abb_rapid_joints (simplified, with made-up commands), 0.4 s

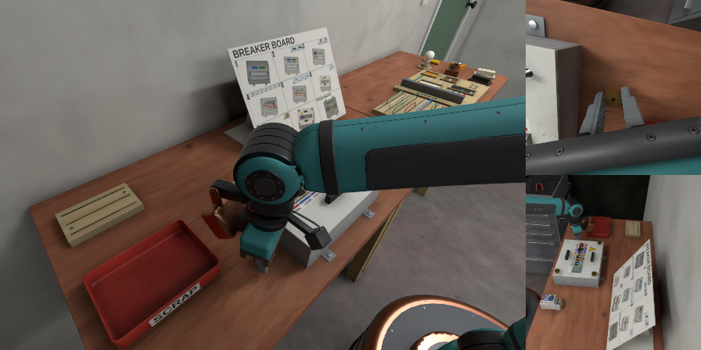R joints -14 -4 112 0 73 10, 586 127 26, 0 0 -100, -6 100 0, 24. Base. Camera 488 373 460, 31 -69 -66, -90 -43 3
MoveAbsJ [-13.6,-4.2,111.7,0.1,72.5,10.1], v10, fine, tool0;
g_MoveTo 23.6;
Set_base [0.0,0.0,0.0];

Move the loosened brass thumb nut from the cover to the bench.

MoveAbsJ [-13.7,-3.8,113.1,0.0,70.7,18.9], v50, fine, tool0;
g_MoveTo 37.6;
Set_base [-0.1,-0.1,0.0];
